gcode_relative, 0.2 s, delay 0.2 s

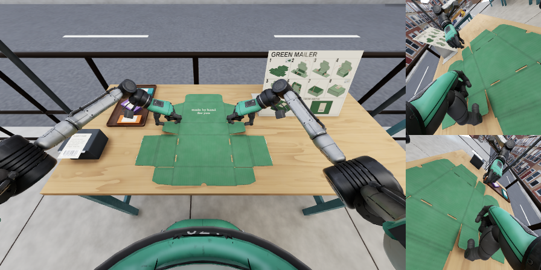R 539 -164 55, 1 6 -100, 9 99 7, 27, tips 16 18 106, 16 77 107, 6 43 74, -10 40 66, -21 39 60. L 541 150 55, 1 -7 -100, -9 99 -7, 27, tips 16 -19 106, 16 -78 108, 6 -44 74, -10 -40 66, -21 -39 60. Base. Head 0 49. Camera 114 -1 551, 60 0 -80, 0 -100 0

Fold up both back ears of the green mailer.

T1 G91 G1 X0.0 Y-0.3 Z-21.4 A0.0 B0.0 C0.0 S28.8
T2 G91 G1 X0.4 Y-0.6 Z-21.9 A0.0 B0.0 C0.0 S29.6
